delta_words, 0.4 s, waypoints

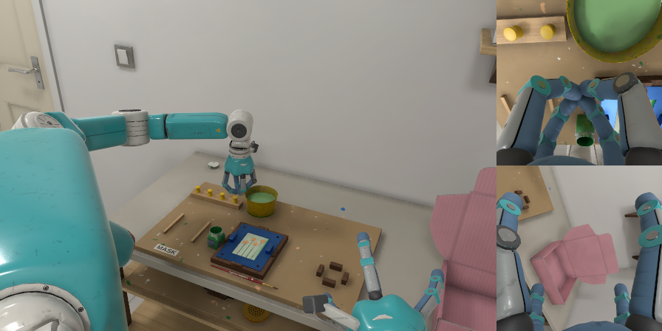R 177 410 417, 22 22 95, 91 -40 -12, 126, tips 0 -73 123, 72 0 123, 0 72 123, -72 0 123. L -20 661 1056, -2 100 4, 96 0 28, 6, tips 0 9 117, 5 0 114, 0 -10 115, -5 0 115. Base. Camera 771, 0 48 88, 100 -1 0

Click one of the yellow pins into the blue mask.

R right 0 L left 8 down 4 away 38 tipnear 1 ccw 10 tipright 1 open 27t500514506i518500509m500486508r482500508
